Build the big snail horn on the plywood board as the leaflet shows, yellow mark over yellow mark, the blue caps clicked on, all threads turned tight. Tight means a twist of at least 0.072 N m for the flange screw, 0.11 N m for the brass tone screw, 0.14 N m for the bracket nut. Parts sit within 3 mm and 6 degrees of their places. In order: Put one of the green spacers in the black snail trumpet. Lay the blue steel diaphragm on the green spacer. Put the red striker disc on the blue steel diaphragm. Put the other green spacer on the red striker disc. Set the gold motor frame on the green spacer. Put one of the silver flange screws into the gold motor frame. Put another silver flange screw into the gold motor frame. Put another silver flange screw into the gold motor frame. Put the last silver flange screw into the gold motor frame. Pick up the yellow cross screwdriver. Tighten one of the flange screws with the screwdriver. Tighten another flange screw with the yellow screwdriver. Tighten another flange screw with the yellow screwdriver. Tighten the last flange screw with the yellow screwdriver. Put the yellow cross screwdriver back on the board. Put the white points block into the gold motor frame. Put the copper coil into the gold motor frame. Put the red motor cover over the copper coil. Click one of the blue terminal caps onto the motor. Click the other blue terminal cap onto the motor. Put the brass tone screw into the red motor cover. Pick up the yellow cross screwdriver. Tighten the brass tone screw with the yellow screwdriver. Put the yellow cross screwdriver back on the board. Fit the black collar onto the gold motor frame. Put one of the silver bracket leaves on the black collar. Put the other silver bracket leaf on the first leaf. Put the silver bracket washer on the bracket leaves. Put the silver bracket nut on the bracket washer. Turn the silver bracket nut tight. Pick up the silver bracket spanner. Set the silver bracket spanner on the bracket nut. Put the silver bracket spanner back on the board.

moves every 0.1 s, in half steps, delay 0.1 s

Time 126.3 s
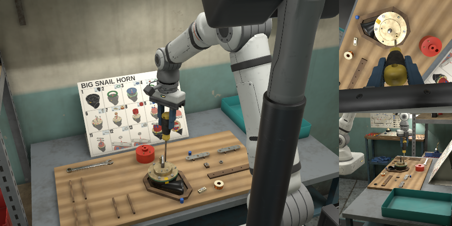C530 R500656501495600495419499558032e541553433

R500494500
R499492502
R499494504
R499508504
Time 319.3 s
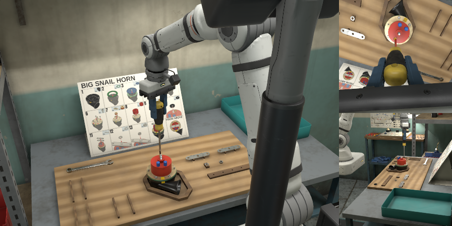C530 R494643498501600500435500424032e541550426

R501500498502374501500
R499498497502374501500
R500498500500374500500
R499498502500372500500
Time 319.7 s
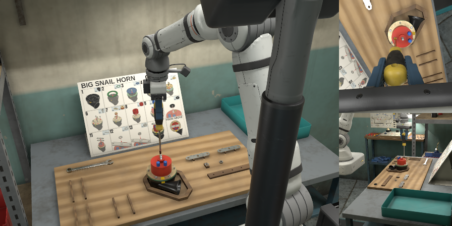C530 R494643498500600500517500402032e541550425

R498502499500380500500
R498510499500422500500
R498516499
R500514500
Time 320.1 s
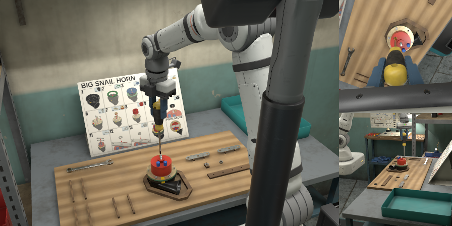C530 R494644497501600501582500443031e541550426

R500506500500500500500
hold
R500502500
hold
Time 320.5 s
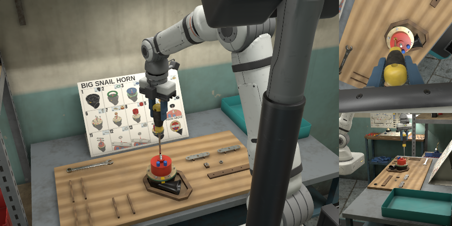C530 R494645498501600501582500443032e541550426

R503502502499526502500
R503502502499574502500
R500502500500612500500
R498502499501626498500
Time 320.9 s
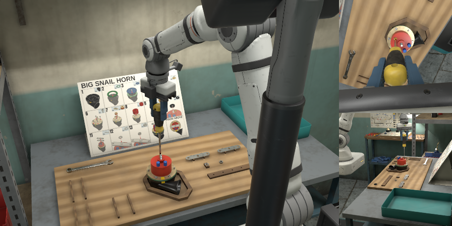C530 R494645498500600500561500421032e541550426

R498502499501628498500
R500502500500628500500
R500502500500628500500
R500502500500628500500
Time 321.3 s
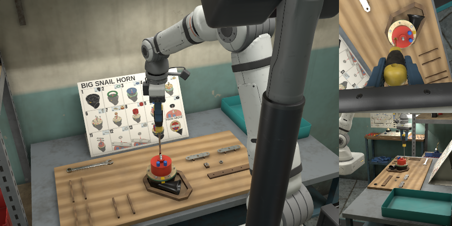C530 R494645498501600501489501401032e541550426

R501502498500628500500
R503502499499628502500
R503502499499628502500
R501502503497630501500
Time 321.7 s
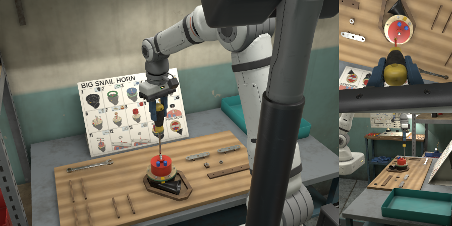C530 R494645498500600501416501445032e541550426

R497502501498630499500
R497502501498628499500
R499502497500626500500
R499502497502628501500
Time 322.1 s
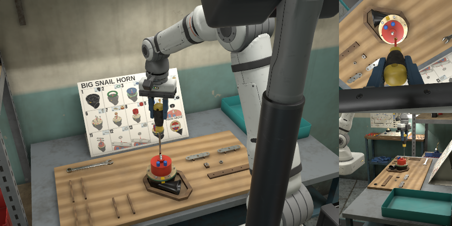C530 R494645498501600500405501531032e541550427

R499502497502628501500
R500502500499628502500
R500502500499628502500
R500502500499628502500
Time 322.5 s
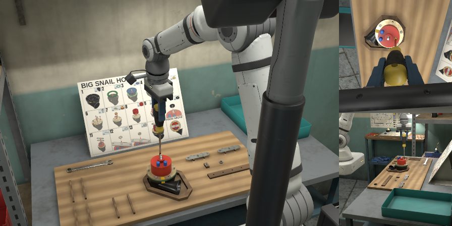C530 R494645498500600500463500593032e541550426

R497502501500628500500
R497502501500628500500
R497498501500602500500
R499488497502554501500
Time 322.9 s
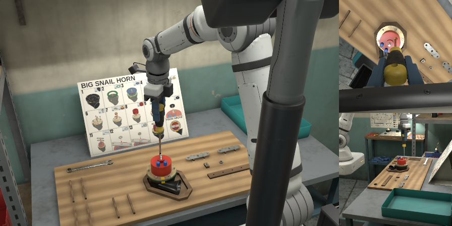C530 R494645498500600500548500587032e541550427

R498484499502490501500
R500486500501428503500
R501496503499390502500
R500500500500376500500
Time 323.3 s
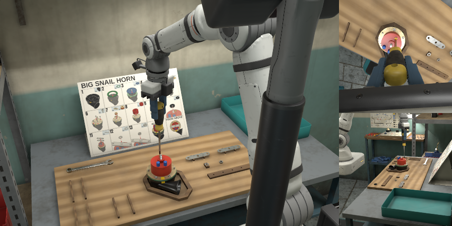C530 R494643497499600501550500586032e541550425

R500500500500374500500
R501498498500374500500
R503498502499374502500
R500500500500374500500
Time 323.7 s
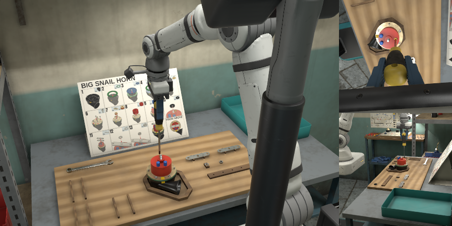C530 R494643498500600500456500590032e541550426

R498500499500374500500
R498500499500374500500
R502498501499374502500
R501498498500374500500
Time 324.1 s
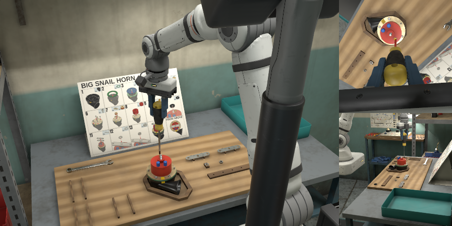C530 R494643498500600500406500534031e541550426

R501500498500372500500
R500500500500372500500
R500500500500374500500
R500498500500374500500
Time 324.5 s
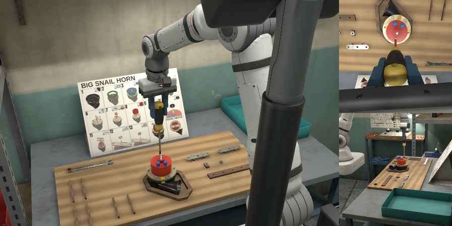C530 R494643498500600500414500449032e541550426

R498498499500374500500
R498498499500374500500
R502500501499374502500
R502500501499374502500
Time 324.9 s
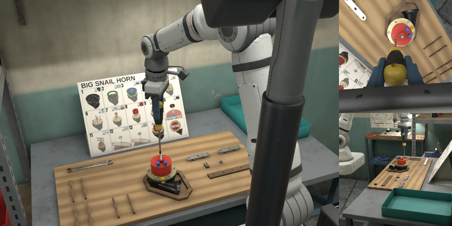C530 R494643498501600500485500401032e541550426

R500500500500374500500
R501500498502372501500
R501504496502398501500
R500512500500446500500
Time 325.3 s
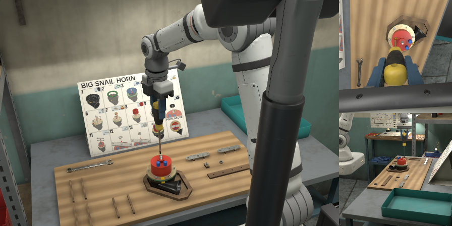C530 R494644498501600501567500425032e541550426

R497514501
R497510501
R500502500
hold
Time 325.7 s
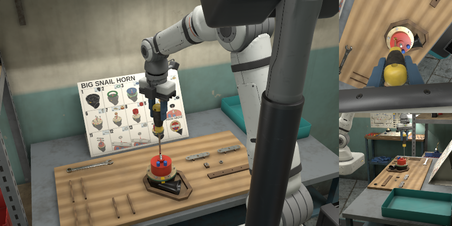C530 R493645498501600501582499443032e541550426

hold
R499502502500550500500
R501502498502598501500
R501502498502624501500
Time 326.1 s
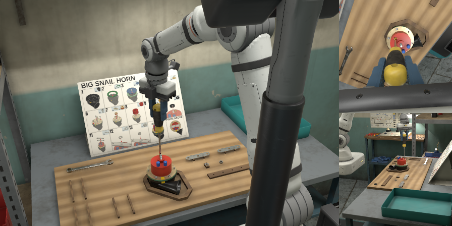C530 R494645498501600501576500435032e541550426

R502502501500628500500
R499502502498628499500
R499502502498628499500
R501502498500626500500
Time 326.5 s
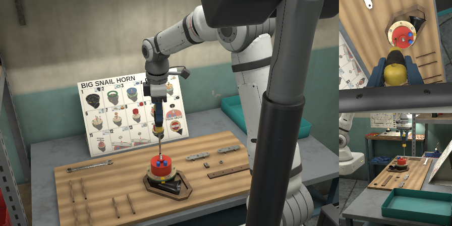C530 R494646498501600500499500400032e541550427

R501502498500626500500
R501502498500626500500
R499502502498628499500
R499502497500628500500
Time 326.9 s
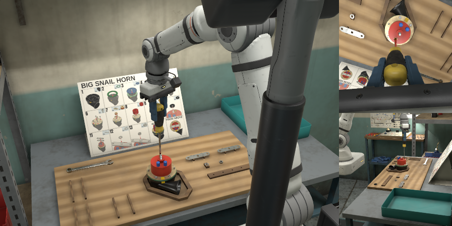C530 R494646498501600500422501437032e541550426

R503502499499626502500
R503502499499626502500
R501502498499626502500
R497502501498626499500
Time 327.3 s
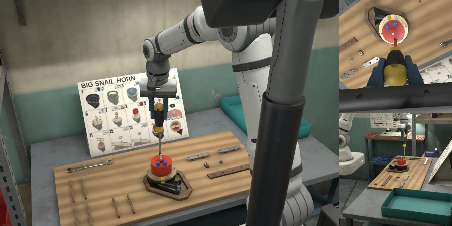C530 R494646498500600500402500520032e541550426

R498502496500626500500
R497502498500628500500
R500502500499628502500
R500502500499626502500
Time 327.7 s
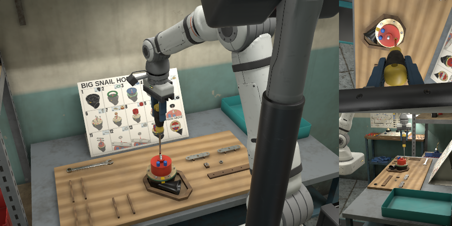C530 R494646498500600501454500589032e541550426

R500502500499626502500
R498502499500626500500
R497500501500618500500
R497492501500578500500
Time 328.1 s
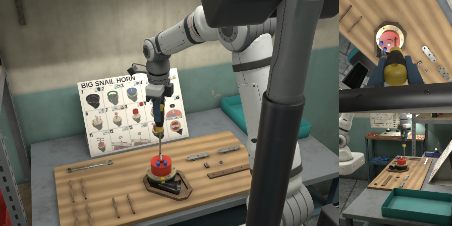C530 R494646498500600500539500592032e541550426

R499484497502524501500
R500484500501458503500
R502492501499408502500
R500498500500384500500
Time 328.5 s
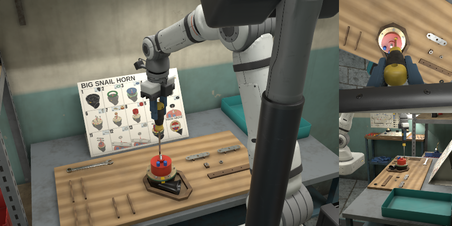C530 R494644497499600501559500581032e542550425

R499500502500378500500
R498498499500378500500
R500500500500378500500
R500500500500378500500
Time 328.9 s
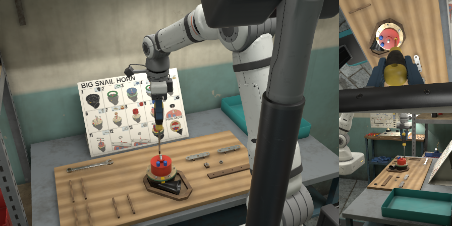C530 R494643498499600500480500598031e541550426

R503500499499384502500
R503508499499424502500
R503518499
R500514500
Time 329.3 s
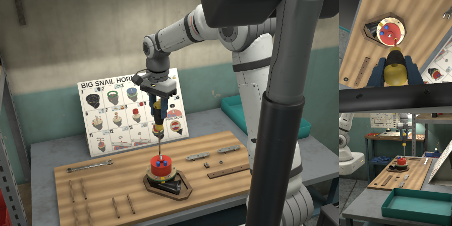C530 R494644498499600499419500559031e541550426

R500506500
R498502496500500500500
hold
hold
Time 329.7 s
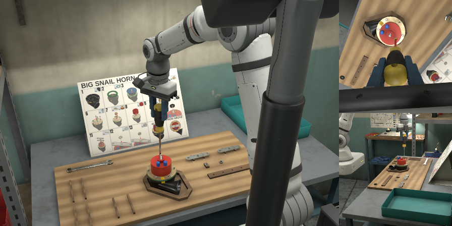C530 R494646498500600500418500557032e541550426

R499504502497546501500
R501504503497590501500
R502506501499616502500
R500506500500618500500
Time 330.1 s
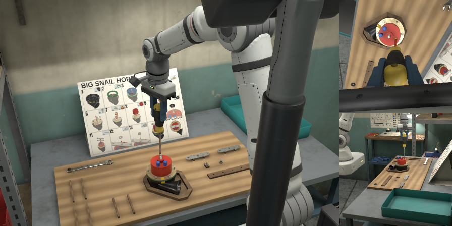C530 R494646498500600500437500578032e541550427

R500508500500618500500
R500508500500616500500
R500508500500600500500
R500508500500582500500
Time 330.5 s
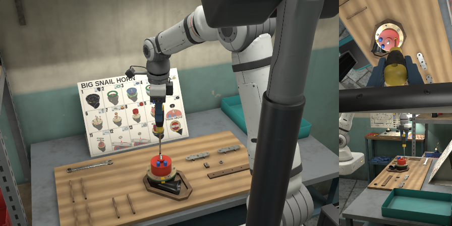C530 R494646498499600500512500599032e541550426

R499508502500560500500
R499508502500542500500
R499508502500522500500
hold
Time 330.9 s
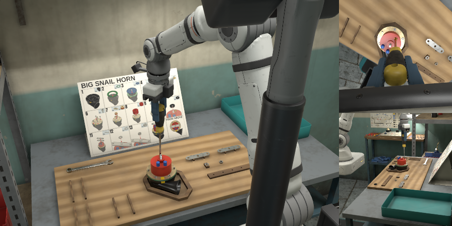C530 R494646498499600500555500584032e541550427

hold
R499508502500492500500
R500508500500484500500
R500504500500486500500
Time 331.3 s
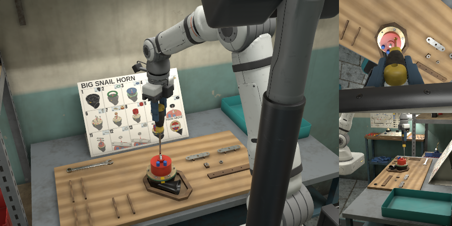C530 R494646498500600500553500585032e541550427

R500500500
R500492500
R500482500
R501470498502500501500
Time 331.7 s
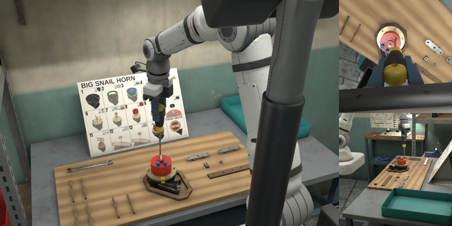C530 R494645498500600500548500588032e541550426

R501466498
R501476498
hold
hold
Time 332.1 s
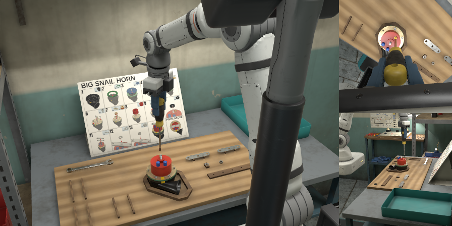C530 R494640498499600501548500588032e542549424

hold
hold
R496488499499470497504
R493478500499438494500
R488474500498414492500
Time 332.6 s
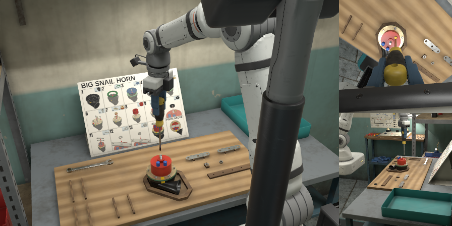C530 R494639498500600500542500591032e542549424

R488476497498404492500
R486478488499400490500
R487482477501398491500
R489486466505398492500
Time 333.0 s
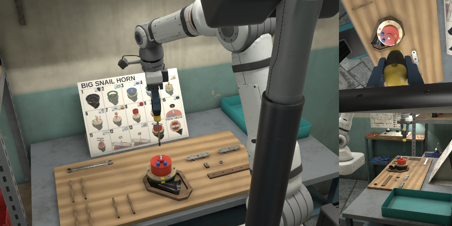C530 R492634497506600501479500598032e541549424

R493490464504398493500
R499498458506398494500
R498506456506398494500
R504518450509398497500
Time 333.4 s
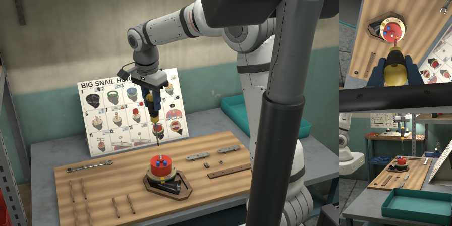C530 R490633490507599510420500560032e543547416

R507524452508398498500
R515530455509398501500
R515530459509398501500
R520532463509398504500
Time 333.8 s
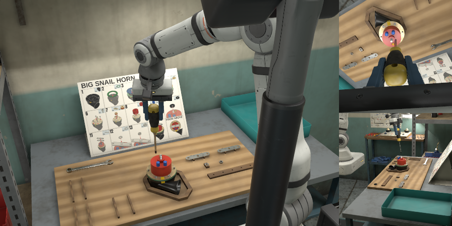C530 R491637480498598519400499493032e551544407

R519532467509400504500
R520530477508404505500
R518528488506408506500
R516528498503410507500
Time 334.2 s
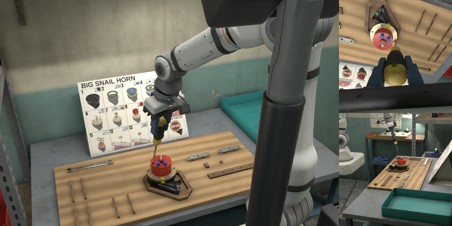C530 R495644474482596519428500430032e558543400

R512528503503410507500
R508530503504408508500
R503530507503402509500
R496534514501398510500
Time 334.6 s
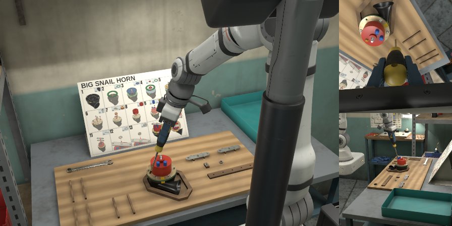C530 R497650474469595505483499402032e556543404

R488538526498396511500
R479540529496398509500
R473542530496398509500
R465544532495398508500
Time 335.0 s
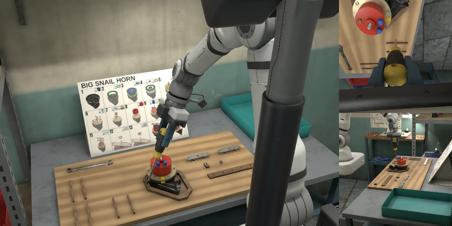C530 R495657478468593480551499414032e548548423

R456544531493398507500
R450540529491398506500
R445532519492398504500
R440530511492402502500
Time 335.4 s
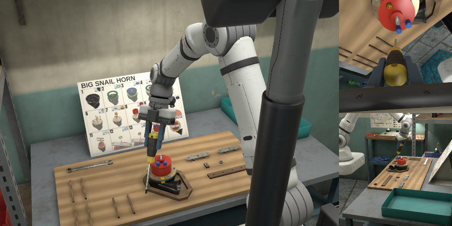C530 R487666484487590458595499469032e533560443

R443528503493412500500
R457526500493434500500
R479518498497466501500
R494518506503490502500
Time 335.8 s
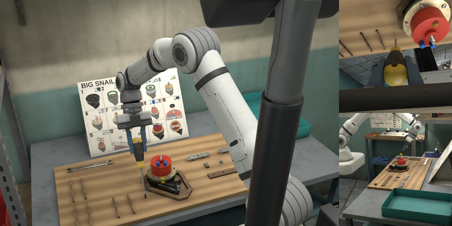C530 R476672486515587453596499530032e517573450

R493522524511500505500
R488532540517502507500
R484542547521502509500
R483546544525500509500
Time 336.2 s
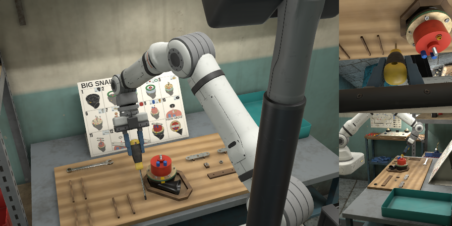C530 R474676489515589457594500534031e515576452

R486546539525500509504
R487546534523500508500
R489548536522502507500
R489550531522502507500
